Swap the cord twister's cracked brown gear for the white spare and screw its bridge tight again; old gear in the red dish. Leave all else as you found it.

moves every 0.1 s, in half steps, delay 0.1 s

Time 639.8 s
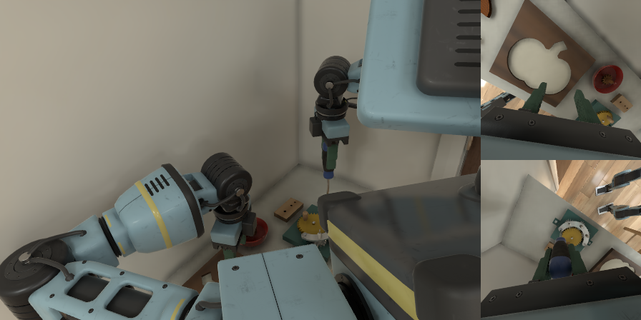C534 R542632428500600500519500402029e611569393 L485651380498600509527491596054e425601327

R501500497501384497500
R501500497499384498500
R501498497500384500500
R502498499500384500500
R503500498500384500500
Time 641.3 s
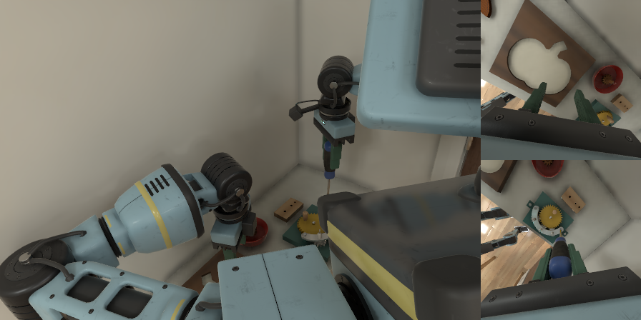C534 R544632428500600500466500594029e614579396 L485651380498600509527491596054e425601327

R498500501499382498500
R499500503499384498500
R498500504500384500500
R498500501500390500500e500502500
R500508500500430500500
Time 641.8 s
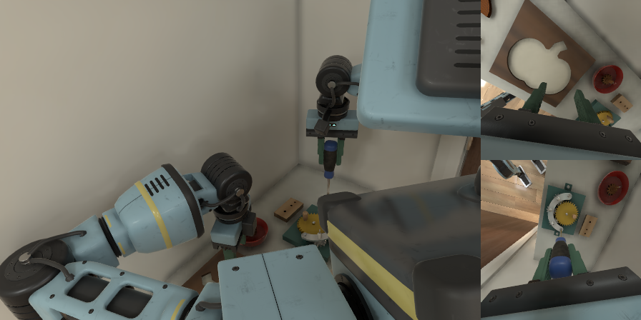C534 R543632429500600500401500513029e613581396 L485651380498600509527491596054e425601327

R500512500500484500500
R500510500500546500500
R502504499500592500500
R502504499500612500500
R502504499500618500500
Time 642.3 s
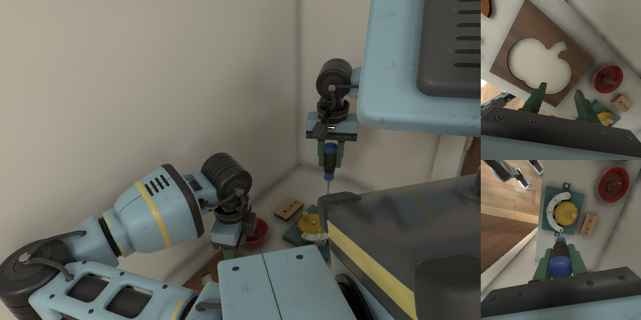C534 R544633428500600500407500538029e613582397 L485651380498600509527491596054e425601327

R501504497500618500500e499488498
R501504497501618502500
R501504497501616502500
R499504498501616502500
R499504498500618500500
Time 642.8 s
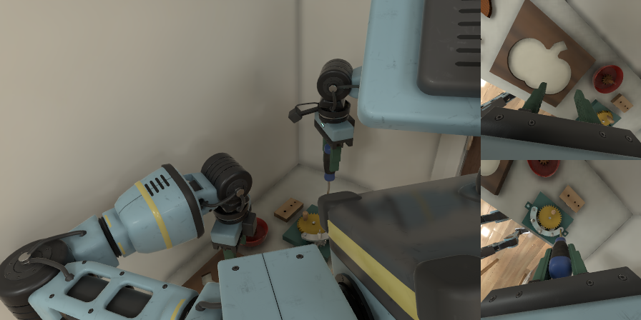C534 R544633428500600500492500600029e614579396 L485651379498600509527491596054e425601327

R499504498500618500500
R499504498501616502500
R497504499501616502500e501488497
R497504499501618502500
R496504501500618500500
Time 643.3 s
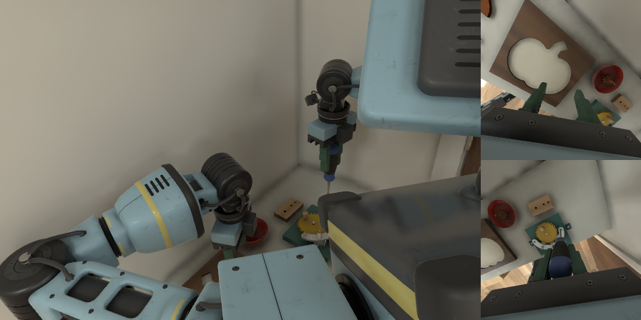C534 R543633427500600500585500552029e613577396 L485651380498600509527491596054e425601327

R497504502500616500500
R497504502501616502500
R498504501501618502500
R497504502501618502500e493486497
R498504504500616500500
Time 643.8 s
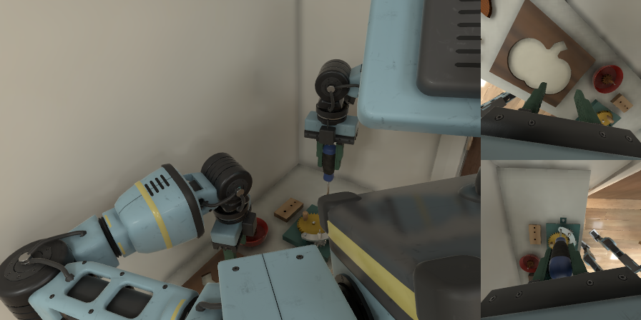C534 R543633427500600500585500447029e612575395 L485651379498600509527491596054e425601327

R498504504500616500500
R499504503500618500500
R501504502502610499500
R501504502500568500500
R501504502500524500500
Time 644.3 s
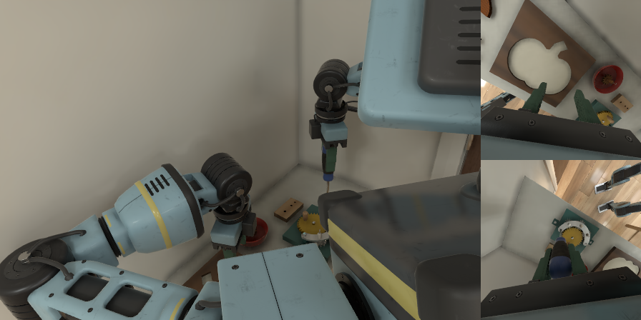C534 R542633428500600500498500400029e611571394 L485651380498600509527491596054e425600327

hold
hold
R500496500
R500490500502490499500
R500488500500450500500
R501494497500406500500
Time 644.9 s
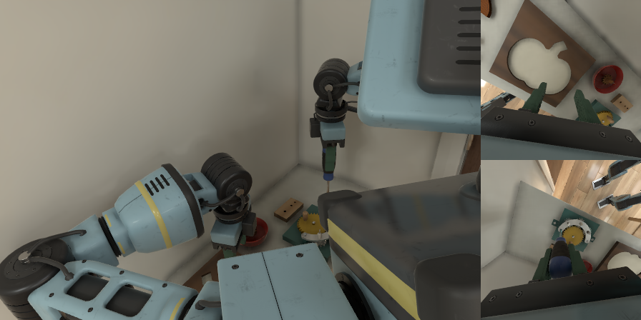C534 R542633428500600500496500400029e611571394 L485651380498600509527491596054e425600327

R501500497499388498500
R501498497499384498500
R501500497500382500500
R502500499500382500500
R502500499500384500500
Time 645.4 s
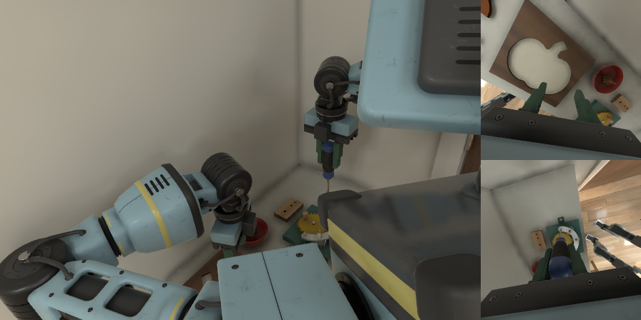C534 R543632427500600500582500443029e612574395 L484651380498600509527491596054e425600327

R502500499500384500500e504504502
R503500498502384499500
R503498501502384499500
R503498501499382498500
R504500502499382498500
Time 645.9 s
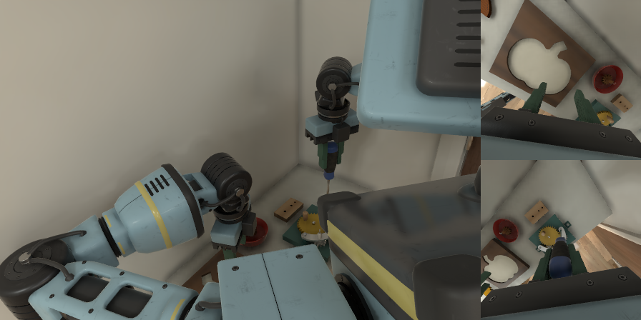C534 R543632427500600501588500547029e613576396 L485651380498600509527491596054e425601327

R501500502500384500500
R501500502500384500500
R501500502499382498500
R499500503499382498500
R499500503500384500500
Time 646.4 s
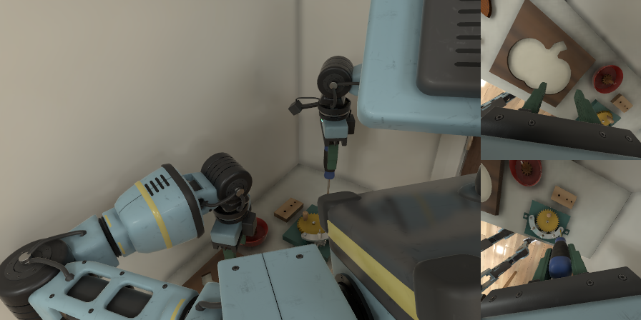C534 R544632428500600500498500600029e614579396 L485651380498600509527491596054e425601327

R499500503500384500500
R499500503502382499500
R498500501501382497500
R498498501499384498500e499500498
R498500501499392498500
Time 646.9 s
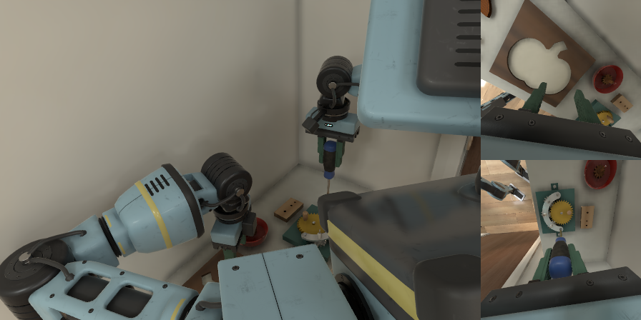C534 R544632428500600500410500543029e613581396 L485651380498600509527491596054e425601327

R498508501500432500500
R500514500500482500500
R502510499500544500500
R502504499500594500500
R502504499500614500500
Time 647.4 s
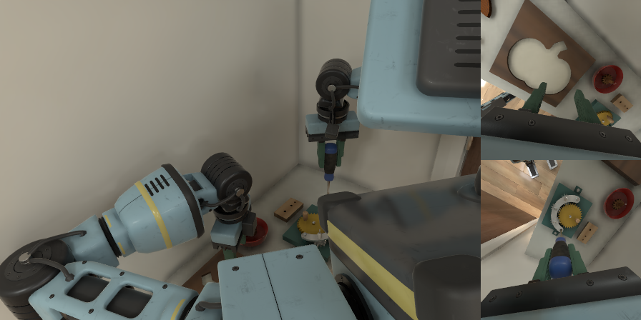C534 R543634428500600500400500507029e613582397 L485651380498600509527491596054e425601327

R502502499500616500500
R502504499501618502500e504492499
R501504497501618502500
R501504497501616502500
R499504498500616500500
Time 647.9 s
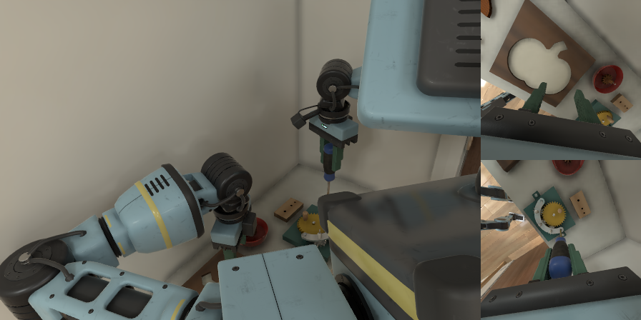C534 R544634428500600500460500592029e614580396 L485651380498600509527491596054e425601327

R499504498498618501500
R499504498501618502500e503488498
R499504498501618502500
R497504499501616502500
R497504499500616500500
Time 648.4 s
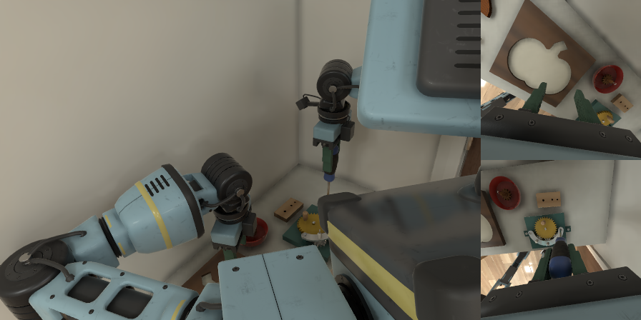C534 R544634427500600500564500577029e614578396 L485651379498600509527491596054e425601327

R496504501500618500500
R496504501501618502500
R498504501501616502500
R497504502501616502500e498486497
R497504502500618500500
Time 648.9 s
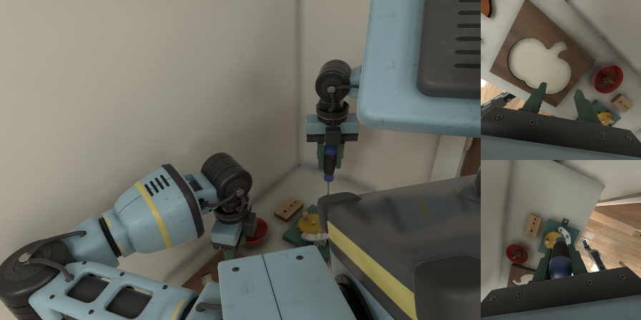C534 R543634427500600500598500478029e613576396 L485651379498600509527491596054e425601327

R498504504500618500500
R499504503500616500500
R499504503500616500500
R499504503502610499500
R501504502502568499500
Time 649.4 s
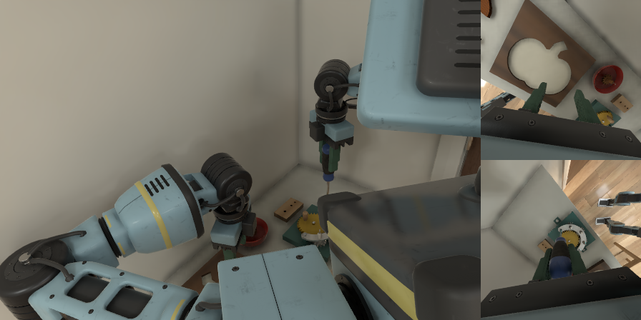C534 R542634428500600500524500403029e611573395 L485651380498600509527491596054e425601327

R501504502500524500500
R501504502500504500500
hold
R500502500
R500496500
R500490500500490500500
